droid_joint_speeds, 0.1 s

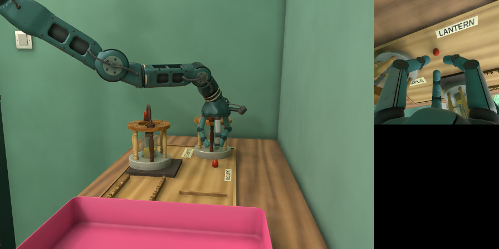R joints -38 50 41 13 -53 159, 554 391 92, 0 0 -100, -58 -81 0, 33, tips 0 -24 152, 21 12 152, -21 12 152. Torso joints 710. Base. Camera 849 -670 387, -34 92 -21, 94 35 1

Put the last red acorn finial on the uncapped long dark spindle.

[0.00, -0.02, 0.02, 0.00, 0.00, 0.00, 0.78, 0.000, 0.000, 0.000, 0.000, 0.000, 0.000, 0.000, 0.000, 0.000, -0.090, 0.000, 0.000, 0.00]
